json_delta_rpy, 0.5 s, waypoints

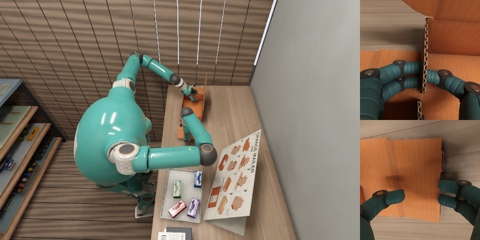R 397 41 20, 9 13 -99, -32 -93 -15, 45, tips 0 -29 129, 12 32 132, -12 33 132. L 541 349 15, 67 -23 -71, -32 -95 0, 0, tips 0 10 129, 12 -4 130, -12 -4 129. Base. Camera 203 -694 1030, 12 65 -75, 98 -20 -1

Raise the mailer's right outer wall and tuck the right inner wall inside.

{"right": {"position": {"x": 11.1, "y": 34.5, "z": 40.0}, "rotation": {"roll": -0.2, "pitch": -1.6, "yaw": 0.0}, "grip": 0.27, "thumb": {"thumb_x": 0.0, "thumb_y": 0.1, "thumb_z": 0.0}, "index": {"index_x": 0.0, "index_y": -11.2, "index_z": -4.4}, "middle": {"middle_x": 0.0, "middle_y": -10.8, "middle_z": -3.2}}, "left": {"position": {"x": 1.8, "y": 1.2, "z": -15.5}, "rotation": {"roll": -1.4, "pitch": -2.4, "yaw": 0.3}, "thumb": {"thumb_x": 0.0, "thumb_y": -16.7, "thumb_z": -11.9}, "index": {"index_x": 0.0, "index_y": 13.3, "index_z": -8.7}, "middle": {"middle_x": 0.0, "middle_y": 12.1, "middle_z": -7.7}}}
